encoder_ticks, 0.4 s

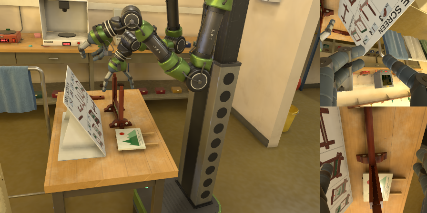R joints -26 -22 128 -17 -73 -151, 350 -122 187, -6 0 -100, -100 5 6, 125, tips 0 -72 146, 12 71 147, -12 69 147. L joints -10 2 134 8 -76 -142, 517 51 406, 26 -58 -77, 96 23 16, 26, tips 0 22 145, 12 -21 146, -12 -21 146. Torso joints 779. Base. Camera 704 1096 721, -39 -81 -45, -91 40 8
1756,1799,3499,1852,1216,327,125,0,-72,146,12,71,147,-12,69,147,1929,2067,3577,2144,1186,438,26,0,22,145,12,-21,146,-12,-21,146,779,0,0,2048

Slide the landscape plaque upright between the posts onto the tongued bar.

1594,1867,3424,1773,1182,439,126,0,-74,146,12,74,147,-12,74,146,1928,2066,3578,2142,1188,437,27,0,23,146,12,-21,146,-12,-21,146,779,0,0,2048
